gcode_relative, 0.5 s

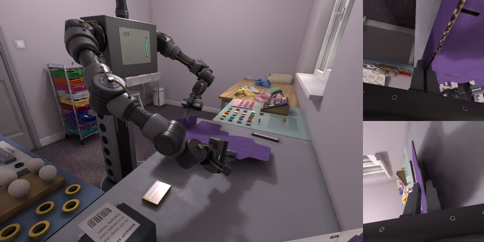R 731 -168 832, 42 83 -36, 0 -40 -92, 11. L 427 24 845, 0 -74 -67, 100 0 0, 3. Base. Camera 834 -732 1197, -46 80 -39, 86 51 2

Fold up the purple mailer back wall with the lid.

T1 G91 G1 X-1.4 Y1.9 Z8.6 A-0.1 B-3.0 C1.4 S0.3
T2 G91 G1 X0.0 Y0.0 Z0.0 A0.0 B0.0 C0.0 S0.0
